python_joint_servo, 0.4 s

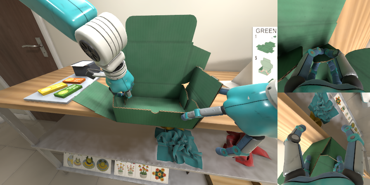R joints 65 47 -83 140 34 -88 11, 353 -127 60, 51 13 -85, -14 99 7, 119, tips 0 -65 124, 65 0 124, 0 68 123, -66 0 124. L joints 93 40 -108 117 49 -67 -19, 452 133 42, 50 4 -86, 56 75 36, 1, tips 0 7 123, 7 0 122, 0 -8 123, -7 0 122. Torso joints 479. Base. Head 12 32. Camera 162 19 235, 83 18 -52, 21 -98 0
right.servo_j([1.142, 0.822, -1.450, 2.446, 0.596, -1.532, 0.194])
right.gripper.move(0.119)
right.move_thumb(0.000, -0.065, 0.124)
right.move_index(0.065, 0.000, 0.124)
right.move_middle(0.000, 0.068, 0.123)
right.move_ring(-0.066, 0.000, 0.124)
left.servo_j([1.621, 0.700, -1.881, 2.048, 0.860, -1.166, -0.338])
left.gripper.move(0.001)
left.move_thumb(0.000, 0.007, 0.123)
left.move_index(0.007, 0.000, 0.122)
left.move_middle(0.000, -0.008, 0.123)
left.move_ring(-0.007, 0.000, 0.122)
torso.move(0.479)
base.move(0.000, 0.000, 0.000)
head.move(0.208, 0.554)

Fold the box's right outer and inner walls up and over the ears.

right.servo_j([1.154, 0.811, -1.467, 2.439, 0.558, -1.543, 0.173])
right.gripper.move(0.096)
right.move_thumb(0.000, -0.054, 0.123)
right.move_index(0.055, 0.000, 0.123)
right.move_middle(0.000, 0.054, 0.123)
right.move_ring(-0.053, 0.000, 0.123)
left.servo_j([1.607, 0.688, -1.890, 2.023, 0.864, -1.144, -0.357])
left.gripper.move(0.000)
left.move_thumb(0.000, -0.017, 0.107)
left.move_index(-0.021, 0.000, 0.099)
left.move_middle(0.000, 0.022, 0.098)
left.move_ring(0.022, 0.000, 0.099)
